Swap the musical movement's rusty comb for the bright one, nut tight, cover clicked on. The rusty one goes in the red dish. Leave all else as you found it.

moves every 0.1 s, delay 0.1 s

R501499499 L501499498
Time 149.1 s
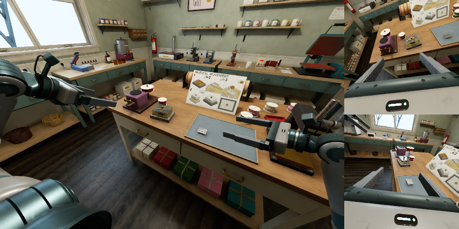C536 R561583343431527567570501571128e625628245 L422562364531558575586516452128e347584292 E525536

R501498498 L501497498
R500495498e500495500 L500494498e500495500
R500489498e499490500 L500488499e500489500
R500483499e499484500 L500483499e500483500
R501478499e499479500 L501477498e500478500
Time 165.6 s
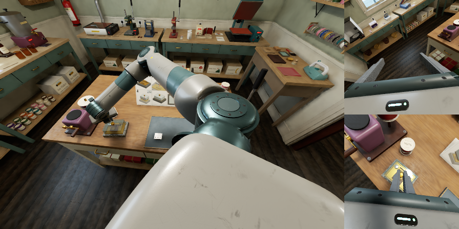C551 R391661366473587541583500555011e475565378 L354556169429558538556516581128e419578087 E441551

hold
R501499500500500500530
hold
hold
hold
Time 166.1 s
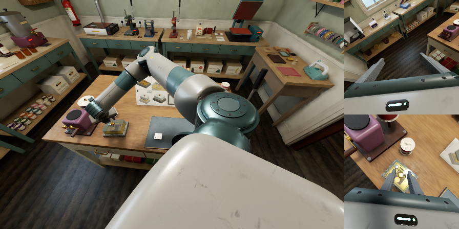C551 R391661366473587541583500555041e475565378 L354556169429558538556516581128e419578087 E441551

R502504500
R501513501
R501521501
R501524501
R502522499500500500504
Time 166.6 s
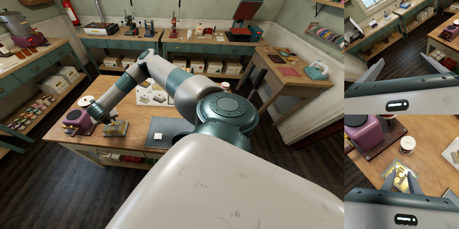C551 R391666366473587541583500555041e474567377 L354556169429558538556516581128e418578087 E441551

R501517500
R502512500500499500497
hold
R502502500
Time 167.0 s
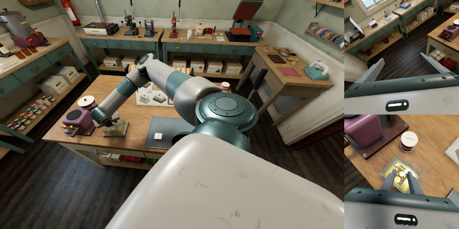C551 R391672366473587541583499556042e474571376 L354556169429559538556516581128e419578087 E441551

hold
R501500500500500500469
hold
hold
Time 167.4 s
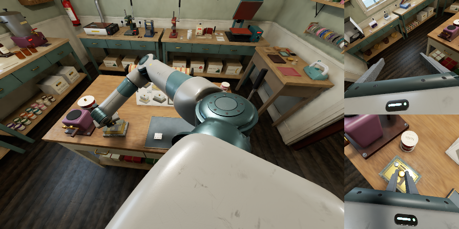C551 R391672366473587541583499556023e473572376 L354556169429558538556516581128e419578087 E441551

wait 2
R501497501e497496499
R501496501
R501494500
R501493500
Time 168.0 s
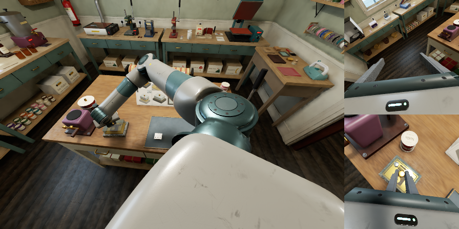C551 R391672366473587541583499556023e473571376 L354556169429559538556516581128e419578087 E441551

R501488500
R502484501
R502479500
R502477500
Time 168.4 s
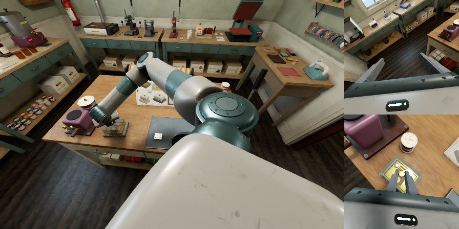C551 R391669366473587541583499556023e474569377 L354556169429559538556516581128e419578087 E441551

R501479500
R501483500
R502490500
hold
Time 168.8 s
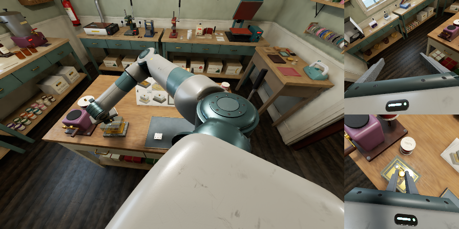C551 R391663366473587541583499556023e475566378 L354556169429558538556516581128e419578087 E441551

hold
hold
R509495505
R518492512e515491509
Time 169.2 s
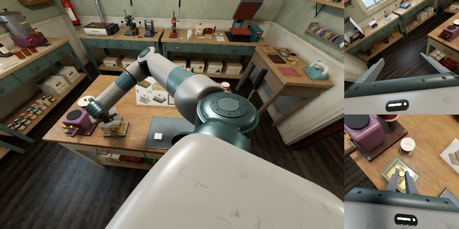C551 R391662366473587541583499556023e475565378 L354556169429559538556516581128e419578087 E441551

R530489522e528488515
R538488529e540488519
R544490537e548490520
R546493542e552490519
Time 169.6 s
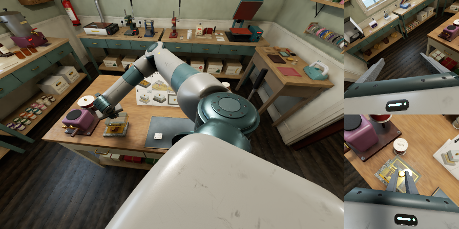C551 R399659372473587541583499556023e484562383 L354556169429558538556515581128e419578087 E441551

R547498544e555493517
R548503543499501500500e555497514
R547508541e554501511
R546514539e549501508
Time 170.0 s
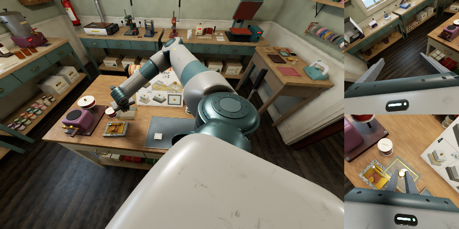C551 R416658388473587540583500556023e502559388 L354556169429558538556516581128e418578087 E441551

R543520534501500500500e541504505
R538525529
R527530519
R516534512
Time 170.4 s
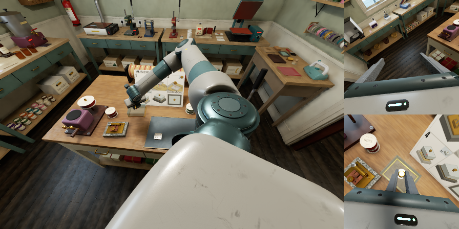C551 R430665399473587541583500556023e517561390 L354556169429558538556516581128e418578087 E441551

R507534505
R503529501e492514498
R501521499e492510498
R502514499e493508498
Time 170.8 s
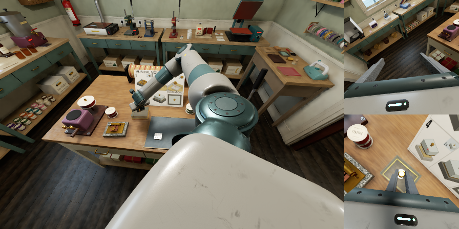C551 R432676401473587541583500556023e517566390 L354556169429559538556516581128e418578087 E441551

R501507499e496504499
R501503499
hold
hold
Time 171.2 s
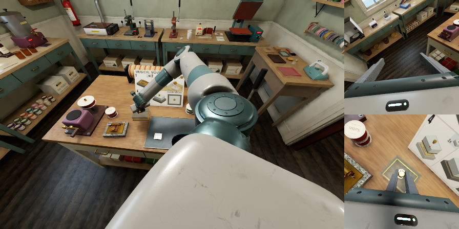C551 R432680401473587541583500555023e516569390 L354556169429558538556516581128e418578087 E441551

hold
R501500500499500500522
hold
hold
hold
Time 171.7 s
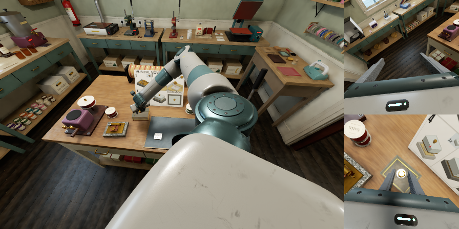C551 R432680401473587541583500555045e516568390 L354556169429558538556516581128e418578087 E441551

R501494500
R501484500
R498476496499503501500
R492473490495508502500
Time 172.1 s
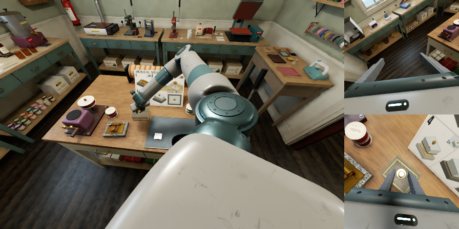C551 R432677401473587540583500555045e517568390 L354556169429559538556516581128e418578087 E441551

R484478481491515503500e486491500
R475486475487522504500e474496498
R468493467483529504515e461501495
R462496460480535504500e455507492
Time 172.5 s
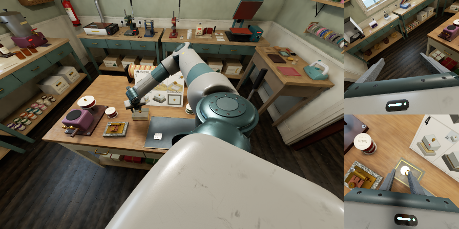C551 R426670395476591535592509539046e514565390 L353556169428558538556516581128e418578087 E441551

R458496455479539504500e450509489
R457497452479542502500e448511486
R456496452480543501500e446511483
R456496452482543499500e443512479
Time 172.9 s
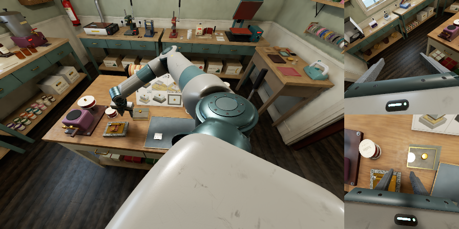C551 R412670380486597521598516490060e498567387 L354556169429559538556516581128e418578087 E441551

R459496455484541498500e447511478
R463496459486538496500
R469497466488532496500
R475498472491526496500
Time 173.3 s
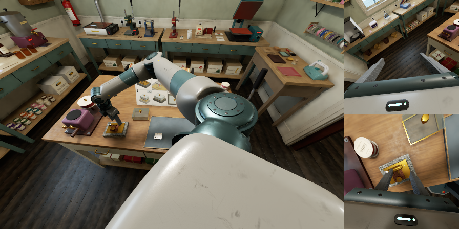C551 R398668366496600507582507444060e481571380 L354556169429559538556516581128e419578087 E441551

R483503481494518498500
R491507489497511499500
R497508496
hold
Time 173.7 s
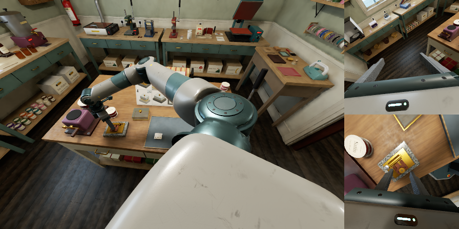C551 R392670359500600500569500427060e472574375 L354556169429558538556516581128e419578087 E441551

R501502500
hold
hold
hold
R502506500500501500480
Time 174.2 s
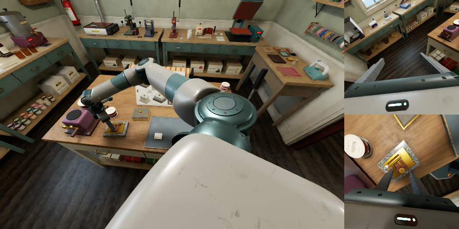C551 R392671359500600500568500427060e471575374 L354556169429558538556516581128e419578087 E441551

R502513500500502500500
R502519500
R502519501500502500500
R502516501
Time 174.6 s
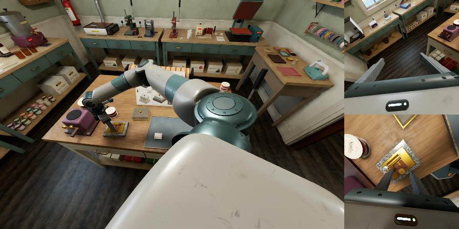C551 R392674359500600500567500426060e471577373 L354556169429558538556516581128e418578087 E441551

R502512500
R501507500
R502503500500500500470
hold
